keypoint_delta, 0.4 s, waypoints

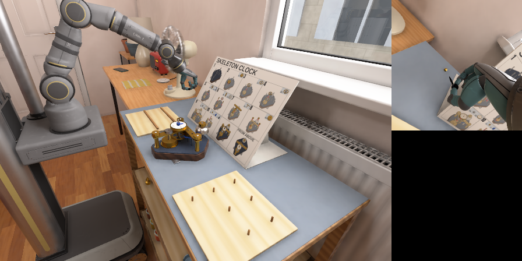R -25 314 923, 0 100 0, 91 0 41, 3, tips 15 27 90, 16 48 91, 6 36 58. Base. Camera 428, 0 50 87, 100 -1 0

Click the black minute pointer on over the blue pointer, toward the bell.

R484458340503499511498499489t501503499i500498499m500500501
